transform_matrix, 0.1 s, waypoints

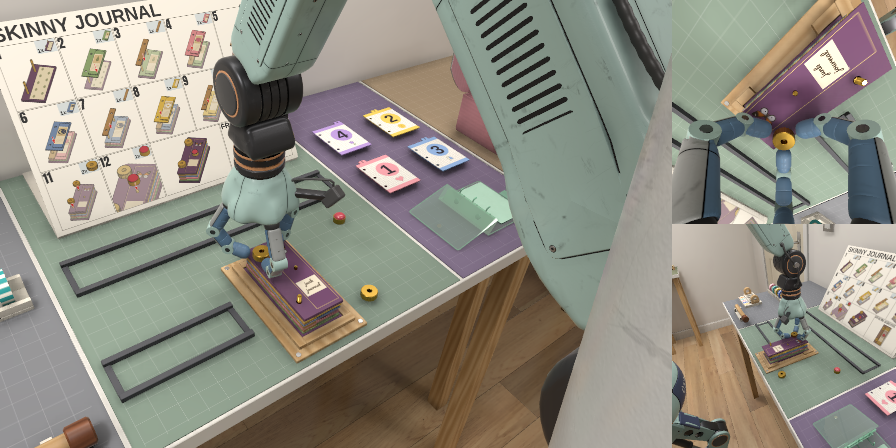R 448 -8 48, 0 -1 -100, -33 94 -1, 30, tips 0 -24 133, 20 11 132, -20 11 133. Base. Camera -40 278 582, 59 -50 -64, -59 -80 7
matrix: -0.944 -0.330 0.000 0.448 -0.330 0.944 -0.008 -0.008 0.003 -0.007 -1.000 0.048; gripper: 0.030; thumb: 0.000 -0.024 0.133; index: 0.020 0.011 0.132; middle: -0.020 0.011 0.133
base: 0.000 0.000 0.000

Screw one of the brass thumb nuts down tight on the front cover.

matrix: -0.468 -0.884 0.002 0.448 -0.884 0.468 -0.007 -0.008 0.005 -0.005 -1.000 0.049; gripper: 0.020; thumb: 0.000 -0.018 0.133; index: 0.016 0.009 0.133; middle: -0.015 0.009 0.133
base: 0.001 0.001 -0.001
